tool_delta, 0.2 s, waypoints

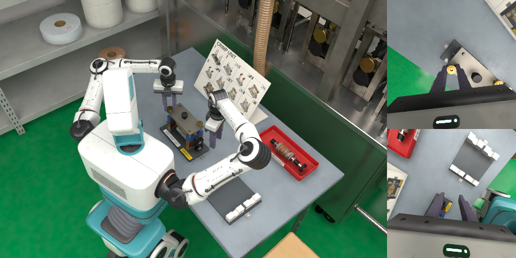R 100 1205 930, 0 100 0, -49 0 -87, 46. L -106 1243 1155, 0 100 1, 100 0 -9, 29. Base. Camera 1422, 0 77 64, 100 0 0

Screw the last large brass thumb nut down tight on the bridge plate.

R500500500 L499501500500500556471 B500500500
